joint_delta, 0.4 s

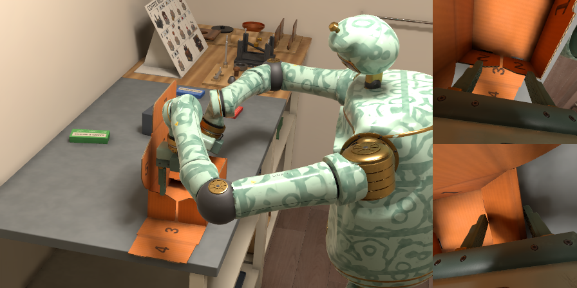R joints 94 30 -88 107 96 -96 106, 533 -79 905, 32 11 -94, 3 -99 -10, 64. L joints 88 28 -68 97 131 -135 26, 514 121 948, -1 -1 -100, -100 0 1, 76. Torso joints 255. Base. Camera 147 1577 1781, 17 -89 -42, -97 -22 5

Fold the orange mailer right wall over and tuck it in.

R522454456484486443574499 L480501506508469506495499 T499 B500500500
